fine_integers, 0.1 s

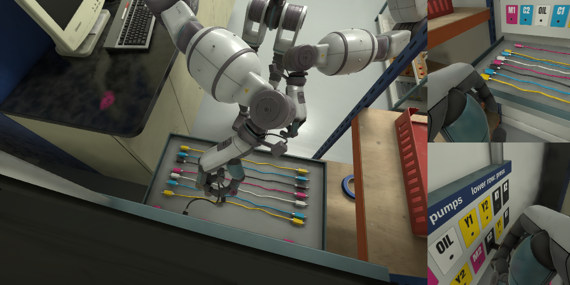R 843 184 997, 51 23 -83, 42 -91 1, 0, tips 25 50 132, 28 65 134, 9 56 79. L 494 239 844, 38 -26 -89, -57 -82 -1, 17, tips 24 -32 133, 25 -84 135, 9 -55 93. Base. Camera 947 270 1539, -38 -28 -88, -48 88 -7
84342,18394,99674,-28220,-6319,-8745,0,2511,4996,13191,2801,6480,13407,891,5554,7892,49444,23940,84400,27944,-8772,6797,1707,2441,-3181,13297,2544,-8402,13521,870,-5454,9325,0,0,0

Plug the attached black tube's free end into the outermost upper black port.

82500,16273,97674,-27796,-6908,-8960,35,2895,7368,11692,3332,4174,11791,891,5521,7920,49450,23943,84409,27959,-8770,6799,1707,2447,-3196,13290,2537,-8394,13525,870,-5456,9337,11,-5,0
